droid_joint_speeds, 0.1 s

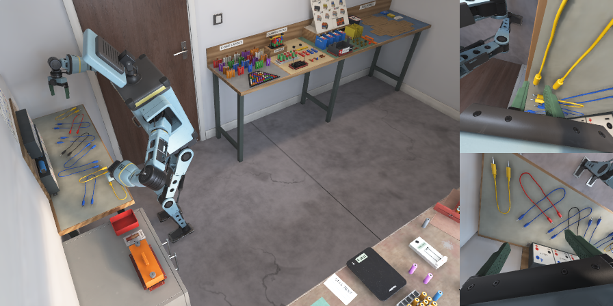R joints 36 78 1 91 87 -98 -36, 421 -571 233, 19 16 -97, -62 78 0, 110. L joints 84 62 -103 128 74 -38 -24, 316 145 35, 1 -58 -82, 100 4 -1, 30. Torso joints 475. Base. Camera 435 1616 1432, -37 -63 -68, -85 52 -2

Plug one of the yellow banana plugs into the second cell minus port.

[0.01, 0.00, -0.01, 0.00, 0.00, 0.00, 0.00, 0.00, -0.10, -0.06, -0.03, -0.11, -0.08, 0.08, -0.03, 0.73, 0.000, 0.000, 0.000, 0.00]
